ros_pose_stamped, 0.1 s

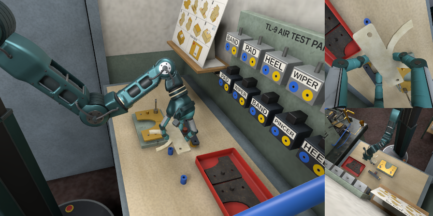R 547 97 141, 0 0 -100, -77 63 0, 58, tips 0 -34 151, 38 22 153, -29 17 151. Base. Camera 519 -482 655, -5 82 -57, 100 7 1
pose: {position: {x: 0.5474, y: 0.0966, z: 0.1412}, orientation: {x: -0.427, y: 0.904, z: 0.000, w: 0.001}}
gripper: {position: 0.0575}
thumb: {thumb_x: 0.0000, thumb_y: -0.0339, thumb_z: 0.1508}
index: {index_x: 0.0381, index_y: 0.0220, index_z: 0.1525}
middle: {middle_x: -0.0289, middle_y: 0.0167, middle_z: 0.1507}
base: {forward: 0.0000, left: 0.0000, turn_left: 0.000}

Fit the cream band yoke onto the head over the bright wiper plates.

pose: {position: {x: 0.5327, y: 0.1432, z: 0.1541}, orientation: {x: -0.427, y: 0.904, z: 0.001, w: -0.003}}
gripper: {position: 0.0423}
thumb: {thumb_x: 0.0000, thumb_y: -0.0270, thumb_z: 0.1486}
index: {index_x: 0.0170, index_y: 0.0100, index_z: 0.1465}
middle: {middle_x: -0.0170, middle_y: 0.0097, middle_z: 0.1466}
base: {forward: 0.0001, left: 0.0000, turn_left: 0.000}
